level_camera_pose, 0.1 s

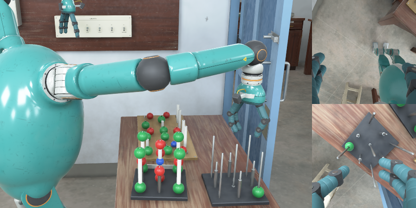R 278 449 1022, 0 100 -1, -75 1 67, 50, tips 0 -34 146, 12 33 147, -12 33 147. L -397 268 1716, 0 100 0, 61 0 -79, 126, tips 0 75 145, 12 -74 147, -12 -74 147. Base. Camera 657, 0 34 94, 100 -1 0
R570612506500600499425501567050t500500500i500500500m500500500 L401567679500600500561500421126t500500500i500500500m500500500 B500500500

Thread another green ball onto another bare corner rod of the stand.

R561613516500600500425500567050
